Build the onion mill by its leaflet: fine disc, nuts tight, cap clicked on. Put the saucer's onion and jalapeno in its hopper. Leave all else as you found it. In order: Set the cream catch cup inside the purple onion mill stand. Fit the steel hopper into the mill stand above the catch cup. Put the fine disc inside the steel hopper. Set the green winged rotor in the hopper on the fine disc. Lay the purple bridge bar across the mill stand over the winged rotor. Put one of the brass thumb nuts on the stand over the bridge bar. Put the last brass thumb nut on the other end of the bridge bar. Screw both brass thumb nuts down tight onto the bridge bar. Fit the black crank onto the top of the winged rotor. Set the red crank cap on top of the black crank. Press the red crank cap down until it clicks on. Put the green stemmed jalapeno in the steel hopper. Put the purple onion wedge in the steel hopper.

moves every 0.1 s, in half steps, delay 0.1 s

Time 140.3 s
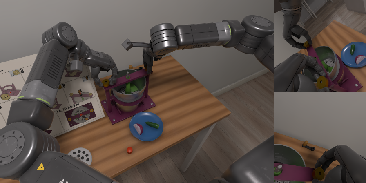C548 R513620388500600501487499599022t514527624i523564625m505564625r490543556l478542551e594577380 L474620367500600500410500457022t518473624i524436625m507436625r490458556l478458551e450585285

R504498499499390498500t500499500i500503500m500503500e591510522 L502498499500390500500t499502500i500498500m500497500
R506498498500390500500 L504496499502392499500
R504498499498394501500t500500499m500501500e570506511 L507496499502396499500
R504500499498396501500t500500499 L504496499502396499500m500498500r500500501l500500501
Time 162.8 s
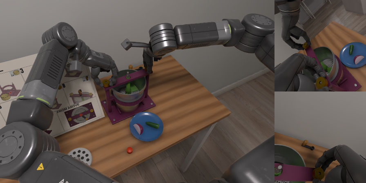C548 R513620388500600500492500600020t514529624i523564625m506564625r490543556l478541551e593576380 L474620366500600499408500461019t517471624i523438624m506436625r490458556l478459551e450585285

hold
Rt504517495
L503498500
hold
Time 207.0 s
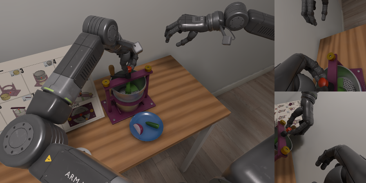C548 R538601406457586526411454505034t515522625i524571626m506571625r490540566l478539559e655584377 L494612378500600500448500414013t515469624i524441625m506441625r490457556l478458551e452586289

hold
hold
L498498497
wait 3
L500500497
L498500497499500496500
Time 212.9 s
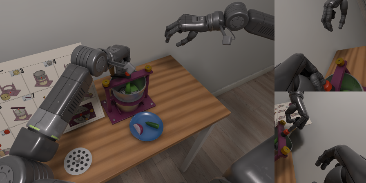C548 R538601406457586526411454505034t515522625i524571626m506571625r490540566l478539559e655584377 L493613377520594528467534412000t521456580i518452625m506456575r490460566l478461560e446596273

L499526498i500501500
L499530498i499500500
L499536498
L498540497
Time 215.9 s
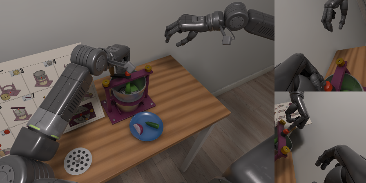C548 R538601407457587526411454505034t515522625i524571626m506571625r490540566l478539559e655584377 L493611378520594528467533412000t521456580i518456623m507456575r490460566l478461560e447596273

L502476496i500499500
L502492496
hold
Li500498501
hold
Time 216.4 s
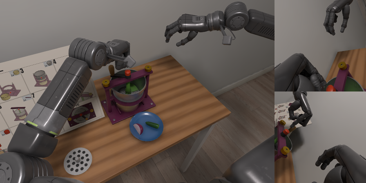C548 R538601406457586526411454505034t515522625i524571626m506571625r490540566l478539559e655584377 L493607377520594528467533412000t521457580i518456623m507456575r490460566l478461560e446594274

hold
L500506497i499498501
L502520496
L502530496
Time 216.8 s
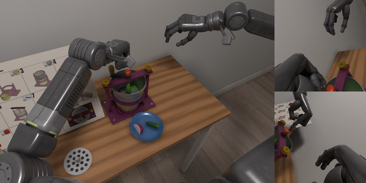C548 R538601406457586526411454505034t515522625i524571626m506571625r490540566l478539559e655584377 L493608377520594528467533412000t521456580i518454624m507456575r490460566l478461560e446594274

L500526497
L499518498
L499514498
L500516497i500498501
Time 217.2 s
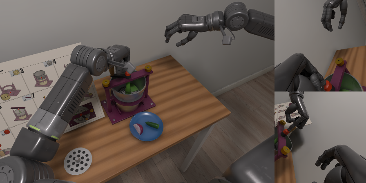C548 R538601406457586526411454505034t515522625i524571626m506571625r490540566l478539559e655584377 L493612377520594527467533412000t521456580i517454624m507456575r490460566l478461560e447596273

L500520497
L499526498
L499530498
L499536498
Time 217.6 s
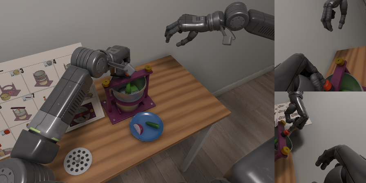C548 R538601406457586526411454504034t515522625i524571626m506571625r490540566l478539559e655584377 L493613377520593529467535412000t521456580i517451625m507456575r490460566l478461560e447597272

L499540498
L500544500i500502499
L500546500i500503499
Li500503499
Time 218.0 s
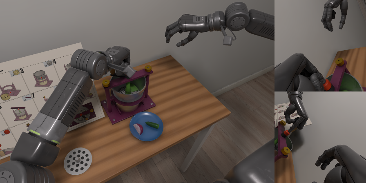C548 R538601406457586526411454504034t515522625i524571626m506571625r490540566l478539559e655584377 L493613377521593531467536413000t521456580i517450625m507456575r490460566l478461560e447598272

L498548501
L498548501i500504499
L498550501i500505498
Li501505498
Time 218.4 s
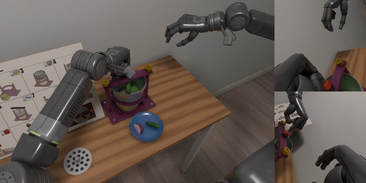C548 R538601406457586526411454504034t515522625i524571626m506571625r490540566l478539559e655584377 L493613377521593531467537413000t521456580i517450625m507456575r490460566l478461560e447598272

Li500503499
hold
L499550498
Li500501500
hold
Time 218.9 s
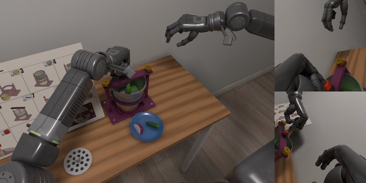C548 R538601406457586526411454504034t515522625i524571626m506571625r490540566l478539559e655584377 L493613377521593531468537413000t521456580i517452624m507456575r490460566l478461560e447598272

hold
Li500504499
L498552501
Li501505498
Li501506498
L498552501
hold
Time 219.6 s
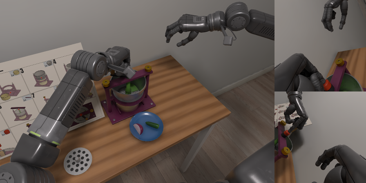C548 R538601406457586526411454504034t515522625i524571626m506571625r490540566l478539559e655584377 L493613377521592532468537413000t521456580i517450625m507456575r490460566l478461560e447598272

Li501507498
hold
Li501505498
Li501505498
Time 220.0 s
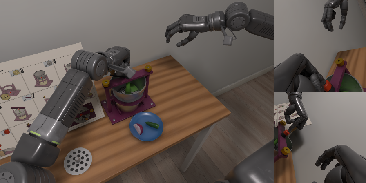C548 R538601406457586526411454504034t515522625i524571626m506571625r490540566l478539559e655584377 L493613377521593532468537413000t521456580i517453624m507456575r490460566l478461560e447598272

L499554498
L499556498i501505498
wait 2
L499546498
L499532498i500504498
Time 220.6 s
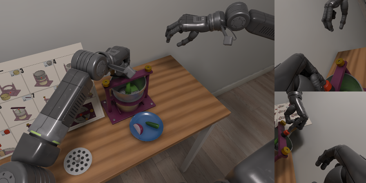C548 R538601406457586526411454504034t515522625i524571626m506571625r490540566l478539559e655584377 L493613377521592532468537413000t521456580i518454624m507456575r490460566l478461560e447598272

L499510498
L499488498
L499472498
L500460497i500503498
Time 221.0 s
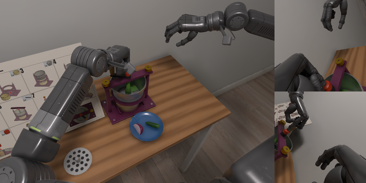C548 R538601407457587526411454505034t515522625i524571626m506571625r490540566l478539559e655584377 L493612377520594528467533412000t521457580i518456623m507456575r490460566l478461560e447597273

L502468496i499500500
Li500499501
L500496497
Li500497501
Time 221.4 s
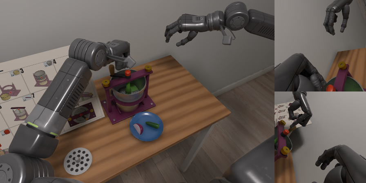C548 R538601406457586526411454504034t515522625i524571626m506571625r490540566l478539559e655584377 L493608377520594528467533411000t521457580i518456623m507456575r490460566l478461560e447595274

Li499496501
Ri499502500m500499500 Li499497501
Rt500492501i498510501m499491494 Li500499500
Rt500480501i496522501m499476477
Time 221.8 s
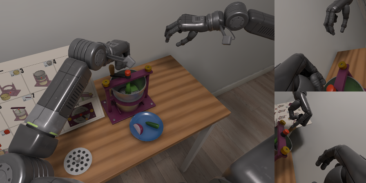C548 R538601406457586526411454505035t515522625i523573626m506570625r490540566l478539559e655584377 L493608377520594528467533411000t521456580i517452624m507456575r490460566l478461560e447595274

Rt501472499i494527499m500476462 Li500501500
Rt501475497i494522496m501486463 Li500499501
Rm501496478
Ri498504498m500498491
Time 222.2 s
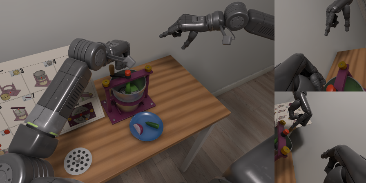C548 R538601406457586526411454505064t515494625i517602625m506545587r490540566l478539559e655584377 L493608377520594528467533412000t521456580i517452625m507456575r490460566l478461560e447595274

Rm500499494
hold
hold
hold
hold
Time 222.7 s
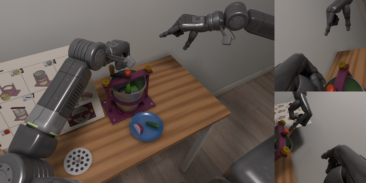C548 R538601406457586526411454505069t515488623i516601625m506543575r490540566l478539559e655584377 L493608377520594528467533411000t521456580i518452625m507456575r490460566l478461560e447595274

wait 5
R500504490502496499500t500510501i500496500 L489500493503502500500
R498510481503492498500t500515501i500491500 L473502486504506502500
R495522465509482495500t500516501i500491500 L444508471509512505500
R494532451513476494500t500513500i500494498 L419512460515518509500
R491542438515468493500t499514500i499492499e500506500 L399518450519522511500
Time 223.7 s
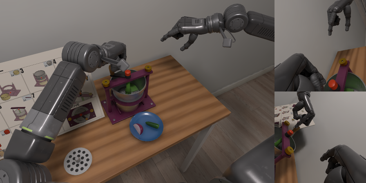C548 R538603405457587526411455501053t516500624i516593627m506543574r490540566l478539559e655585377 L489608376520594529465534413000t521456580i518452625m506456575r490460566l478461560e446596270

R489546432515466493500t499513500i499489500e496510501 L391520446519526511500
R489546429517464492500t500511500i500487500 L387522445520528512500
R491548428515464490500t500508500i500488500 L385520446520528512500
R492548429515462490500t501500500i500498500 L390520449520526512500
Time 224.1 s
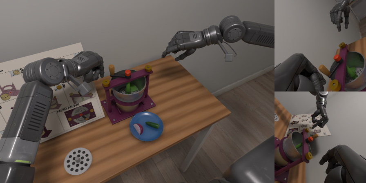C548 R536612391455586525411461475028t515518624i515579625m506543574r490540566l478539559e654587377 L468612366519591538448542425000t521456580i518452625m507456575r490460566l478461560e444599257

R492550429515462490500t501506499i501493499m500500498r500500499l501500499 L400518452517524512500e499506480
R492548432517464492500t500501500i500496500m500501500r500500501l501500500 L427512463513518510500
R494548431517464492500t500502500i500496500r500500501 L453506476509512508500
R494546431517464492500t500508499i500491499m500500498r500500498l500500498 L478502489
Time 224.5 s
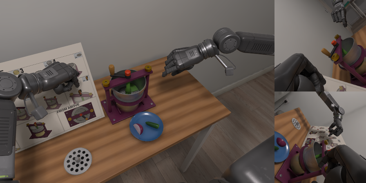C548 R534620380455586524417470453020t516523624i516572625m506543573r490540565l479539559e651590378 L450615358519587545436545438000t521456580i518452625m507456575r490460566l478461560e444601252

R492548429517464492500t500501500i500499500m500500501r500500499l500499500
R492548429517464492500t500498500r500500501l500500501 L502498499
R492548429517462492500i499504501e462512510
R494548431515462490500r500500501e458510511
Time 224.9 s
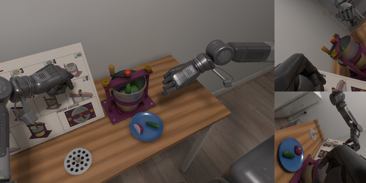C548 R532631365454586523431482429016t515525624i516569625m506543574r490540565l479539559e646594379 L445616356518587547432546442000t521456580i518452625m507456575r490460566l478461560e444602252

R492548432515464490500
R493546437517466492500
R494542441515470493500
R494540457511478494500
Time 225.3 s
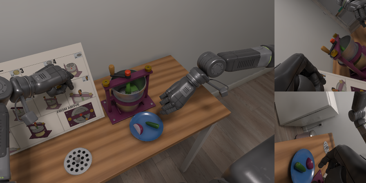C548 R530640352454586521450494414019t515523624i515571626m506543574r490540566l479539560e637597381 L445616356518587546432545442000t521456580i518452625m507456575r490460566l478461560e444602252

R493538472506484495500
R493534488
R496530498
R498518501
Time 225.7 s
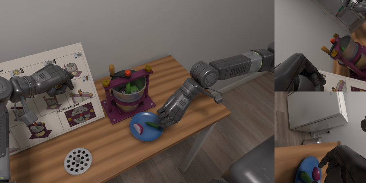C548 R528648346455587520460500408019t515523624i515571626m506543574r490540566l479539560e631600381 L445616356518587546432545442000t521456580i518452625m507456575r490460566l478461560e444602252

R501506502
hold
R502498499
hold
hold
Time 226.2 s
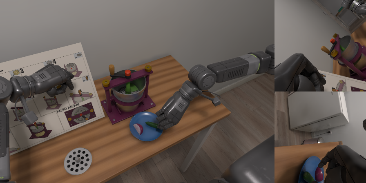C548 R528651346455587520460500408019t515523624i515571626m506543574r490540566l479539560e630601381 L445616356518587547432545442000t521456580i518452625m507456575r490460566l478461560e444602252

hold
R503498500 L506496501
hold
hold
L503498500
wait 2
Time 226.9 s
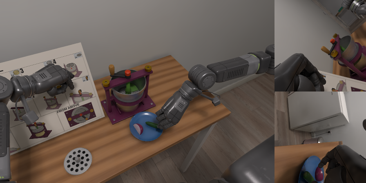C548 R527651346455587520460500408019t515523624i515571626m506543574r490540566l479539560e630601381 L446616356518587546432545442000t521456580i518452625m507456575r490460566l478461560e444602252

R498506501
R494516502
R490526503
R487530506
R485532507
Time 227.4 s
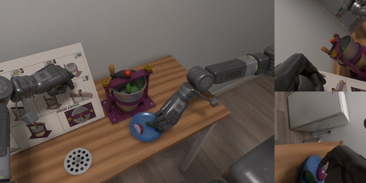C548 R526654347455587520460500408019t515523624i515571626m506543574r490540566l479539560e629603381 L446616356518587546432545442000t521456580i518452625m507456575r490460566l478461560e444602252

R485530507500500503500t500502501i500495500
R487526506t500504501i500493500e486510498
R488520504t499505500i500493499
R494512502t500506500i501493500
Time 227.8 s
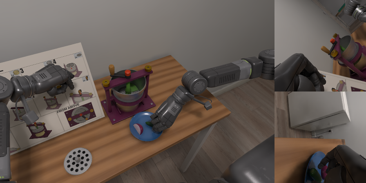C548 R523660348454586520460500408015t515525625i515567626m506543574r490540566l479539560e627606380 L446616356518587546432545442000t521456580i518452625m507456575r490460566l478461560e444602252

Rt500505500i501494500
Rt500505500i500495500
Rt500502499i500497499
R503498500t501506498i501493498m500500498r500500499l500500499
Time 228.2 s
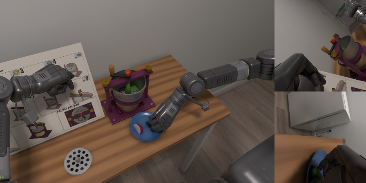C548 R522662348454586520460500408007t515530625i516561626m506544574r490540566l479539560e625607380 L446616356518587546432545442000t521456580i518452625m507456575r490460566l478461560e444602252

Rt501508497i502491497m500500497r500500497l500500497
Rm500500497
R503490500t501508498m500500497r500500497l501500497
R503478500m500500497r500500497
